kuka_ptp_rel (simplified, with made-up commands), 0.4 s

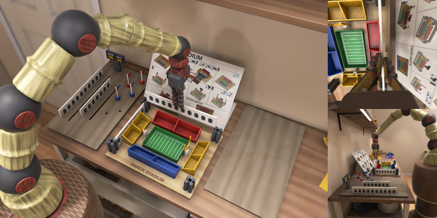R joints 17 22 27 80 -3 50 -107, 636 -198 168, 0 -4 -100, 100 3 0, 5. Torso joints 280. Base. Camera -91 -569 1085, 55 34 -76, 51 -86 -1

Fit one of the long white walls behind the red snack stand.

PTP_REL {A1 -0.12, A2 0.23, A3 0.39, A4 0.16, A5 0.27, A6 -0.83, A7 -0.03}
GRIP(0.0)
